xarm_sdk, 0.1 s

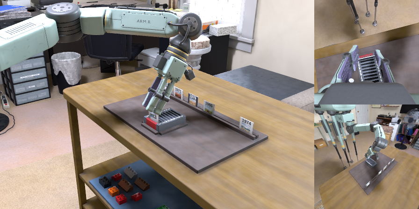R 643 -260 89, -50 20 -84, 52 85 -10, 45. Camera -72 -771 491, 75 51 -42, 57 -82 0
arm.set_servo_cartesian([643.2, -260.2, 89.1, -172.9, -31.9, 145.0])
arm.set_gripper_position(316)

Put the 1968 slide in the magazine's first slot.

arm.set_servo_cartesian([642.1, -263.3, 82.1, -176.6, -32.5, 146.9])
arm.set_gripper_position(298)
